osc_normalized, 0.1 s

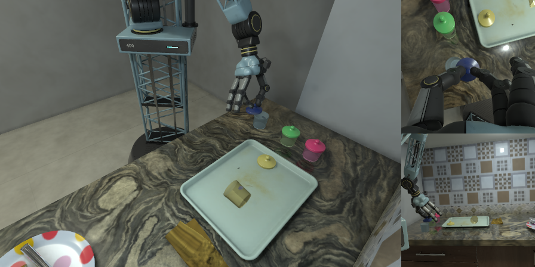R 455 517 122, 39 21 -90, 48 -88 0, 9, tips 0 -18 175, 30 99 175, 0 14 177, -30 99 175. Camera 1193 360 572, -76 -6 -65, -8 100 1

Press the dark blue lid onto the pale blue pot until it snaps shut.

[-0.065, 0.037, -0.017, -0.001, -0.001, 0.009, 1.00, 0.000, 0.000, 0.000, 0.000, 0.000, 0.000, 0.000, 0.000, 0.000, 0.000, 0.000, 0.000]
